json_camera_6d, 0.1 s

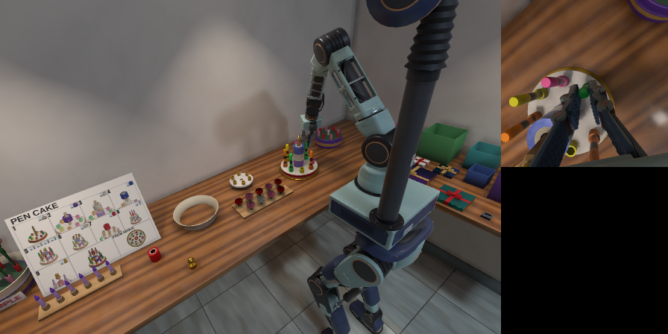R 307 -130 1355, 4 64 77, 98 -18 10, 15. Base. Camera 773, -11 -84 -53
{"arm": {"position": [0.307, -0.130, 1.355], "rotation": [-0.202, -0.748, 0.633, 0.979, -0.180, 0.099], "gripper": 0.015}, "base": [0.000, 0.000, 0.000]}

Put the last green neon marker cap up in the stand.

{"arm": {"position": [0.307, -0.128, 1.355], "rotation": [-0.202, -0.746, 0.635, 0.979, -0.180, 0.100], "gripper": 0.006}, "base": [0.000, 0.000, 0.000]}
